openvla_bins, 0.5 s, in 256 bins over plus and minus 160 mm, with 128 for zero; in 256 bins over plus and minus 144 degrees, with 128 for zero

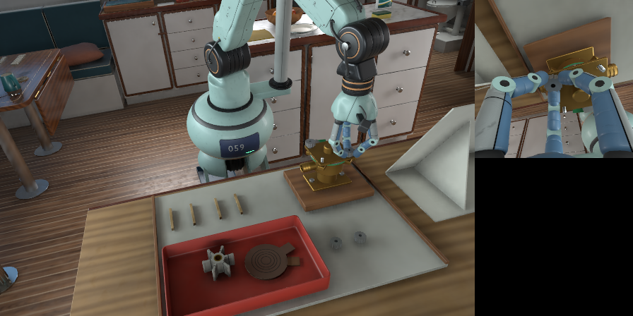R 259 -18 799, 9 82 57, -83 -26 49, 18, tips 0 -17 145, 14 7 145, -15 9 146. Base. Camera 593, -8 -82 -56

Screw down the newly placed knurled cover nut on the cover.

128 127 128 128 132 131 5 128 124 130 134 131 131 122 132 131 128 128 128
